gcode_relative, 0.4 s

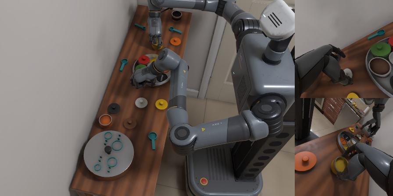R 454 -412 44, 1 -1 -100, 0 100 -1, 33, tips 16 12 123, 26 79 125, 6 44 70, -13 40 61. L 523 -88 93, 0 1 -100, -100 -4 0, 50, tips 17 -1 124, 28 -91 125, 6 -44 74, -13 -40 66. Base. Camera 492 737 1209, 1 -56 -83, -100 -1 0

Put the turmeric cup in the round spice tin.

T1 G91 G1 X1.7 Y14.8 Z47.8 A0.1 B0.0 C3.7 S17.9
T1 M100 (thumb) 0.3 0.9 0.0
T1 M100 (middle) 0.0 0.1 -4.2
T1 M100 (ring) -0.1 0.5 -2.8
T2 G91 G1 X28.0 Y80.1 Z-15.7 A-0.1 B-0.1 C-1.7 S49.9
T2 M100 (ring) 0.2 0.1 1.2
